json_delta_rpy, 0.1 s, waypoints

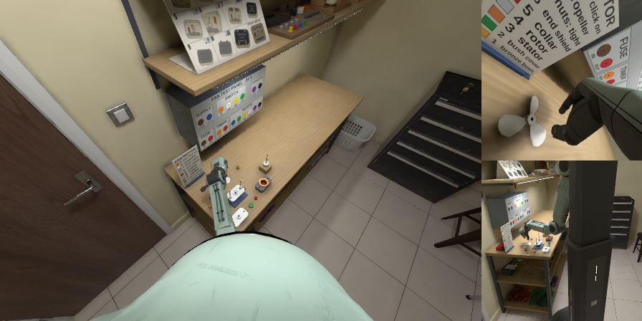R 704 158 70, 32 -29 -90, 88 44 18, 15, tips 20 32 149, 20 81 151, 8 52 89, -13 48 80. Base. Head 5 52. Camera 105 7 956, 61 5 -79, 9 -100 0

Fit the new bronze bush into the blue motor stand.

{"arm": {"position": {"x": 31.6, "y": -32.1, "z": -4.9}, "rotation": {"roll": 3.0, "pitch": 4.0, "yaw": 2.6}, "thumb": {"thumb_x": 0.2, "thumb_y": 0.0, "thumb_z": 0.0}, "index": {"index_x": -0.1, "index_y": -0.3, "index_z": -0.1}, "middle": {"middle_x": -0.2, "middle_y": 0.2, "middle_z": -0.2}, "ring": {"ring_x": 0.0, "ring_y": 0.5, "ring_z": -1.5}}, "base": {"forward": -0.5, "left": 0.0, "turn_left": 0.0}, "head": {"pan": 0.1, "tilt": 0.0}}
